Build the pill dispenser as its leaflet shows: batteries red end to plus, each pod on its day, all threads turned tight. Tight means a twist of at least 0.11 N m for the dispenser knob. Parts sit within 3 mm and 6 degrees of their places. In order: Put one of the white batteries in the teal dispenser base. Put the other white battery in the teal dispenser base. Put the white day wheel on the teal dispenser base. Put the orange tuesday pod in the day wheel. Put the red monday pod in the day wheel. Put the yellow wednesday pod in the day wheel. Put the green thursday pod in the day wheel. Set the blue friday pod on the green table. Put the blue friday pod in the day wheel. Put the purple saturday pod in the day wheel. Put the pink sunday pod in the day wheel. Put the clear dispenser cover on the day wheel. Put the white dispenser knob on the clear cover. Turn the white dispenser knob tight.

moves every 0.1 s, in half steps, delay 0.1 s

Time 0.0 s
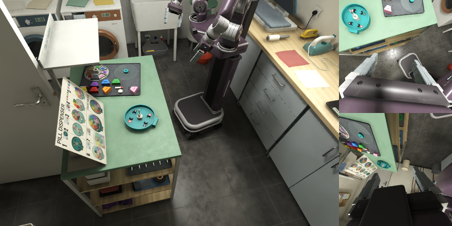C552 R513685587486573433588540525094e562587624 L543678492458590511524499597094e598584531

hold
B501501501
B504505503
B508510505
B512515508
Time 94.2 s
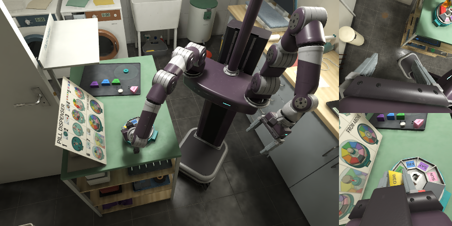C552 R455734406462561569587499549037e504653410 L597678355458590487469499595094e622584418

R501510502
R501512502
R501512502
R501510502
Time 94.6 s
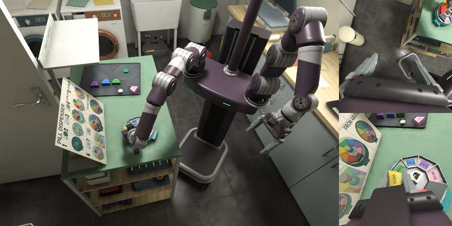C552 R455736406462561569587499549037e504655410 L597678355458590487469499595094e622584418

hold
hold
hold
R499500503500500500510
R499500503500500500507
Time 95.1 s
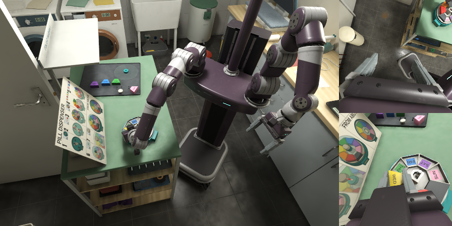C552 R455738406462561569587500549037e504656410 L597678355458590487469499595094e622584418

hold
hold
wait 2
R501484502
R501468502
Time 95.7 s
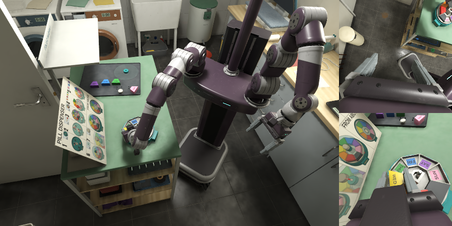C552 R455738406462561569587500549044e504656410 L597678355458590487469499595094e622584418

R500450504498498501500
R497442515497494504500
R490454535493484508500
R485474556488476511500
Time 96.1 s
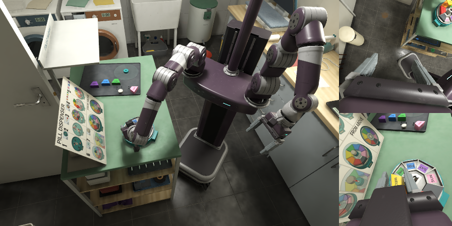C552 R454729407459562567586501551044e505647412 L597678355458590487469499595094e622584418

R481490570483470511500
R480498575482466510500
R480504580482466508500
R479506582481466506500
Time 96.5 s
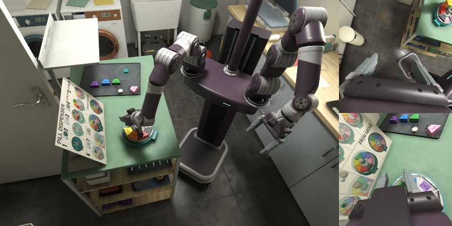C552 R450726420442564550573514567044e506631422 L597678355458590487469499595094e622584417

R478508588481466503500
R476510593482466501500e487480601 Le499500498
R475512596483466498500
R476512600485464497500
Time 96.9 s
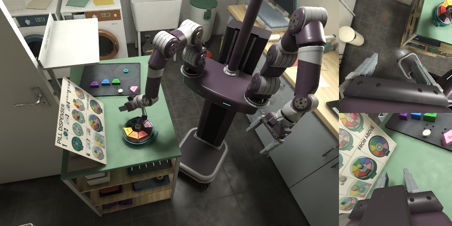C552 R445728441430568522552527581044e503623446 L597678355458590487469499595094e622584417

R475512603490466494500
R474512606494468494500
R475512603503470494500
R476512598510474490508
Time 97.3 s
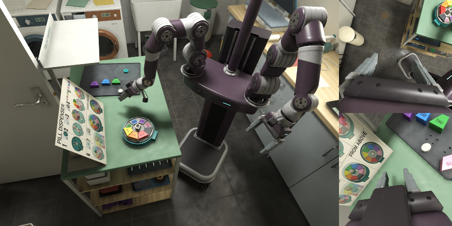C552 R440731460430571502535531588044e501623464 L597678355458590487469499595094e622584417

R477508583517480481500
R481506570522486474500
R485506559522488470500
R485506556518488467500
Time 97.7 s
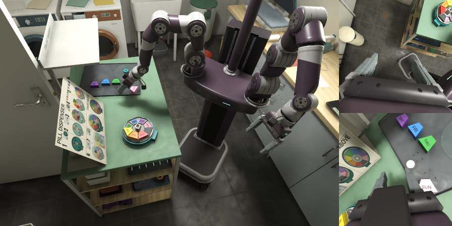C552 R436733478439580500524518595052e497623477 L597678356458590487469499595094e622584417

R485506556516486466500
R485506559515486464500
R486508561512484464500e451502532 Le498500501
R484508562508482466500e453512535
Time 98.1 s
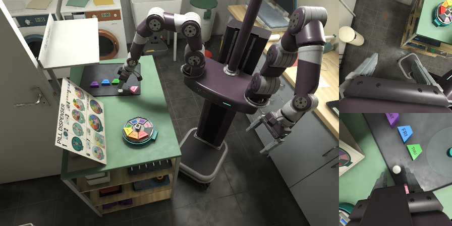C552 R433735490460592505516502599052e491622483 L597678355458590487469499595094e622584417

R484508562504480466500e460524536
R486510561502480467500e462536535
R487512555499482469500e462542535
R490514549498484471500e463546532
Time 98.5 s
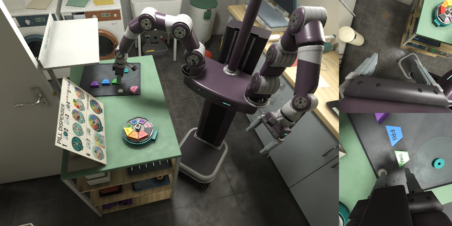C552 R429738503484599503502497600052e482627491 L597678356458590487469499595094e622584417

R493514536498488480500
R496514523499492489500
R500508509500496496500
hold
